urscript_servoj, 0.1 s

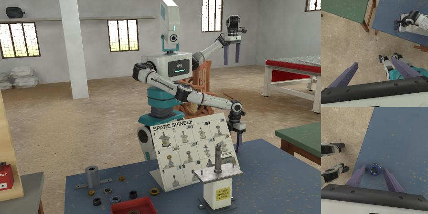R joints 71 -6 -95 43 -101 74 -26, 533 26 16, 0 0 -100, 97 -22 0, 69. L joints 145 59 -104 104 -54 114 -130, 341 300 477, 0 0 -100, 0 -100 0, 128. Torso joints 395. Base. Camera 1216 -1207 689, -69 66 -29, 70 71 -4
servoj([1.2438, -0.1116, -1.6663, 0.7462, -1.7555, 1.2972, -0.4471]) # right
rq_move(118) # right
servoj([2.5227, 1.0240, -1.8160, 1.8187, -0.9338, 1.9973, -2.2673]) # left
rq_move(0) # left
set_torso([0.395])
set_base([0.000, 0.000, 0.0000])

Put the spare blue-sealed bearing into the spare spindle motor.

servoj([1.2430, -0.1168, -1.6657, 0.7331, -1.7543, 1.2957, -0.4548]) # right
rq_move(198) # right
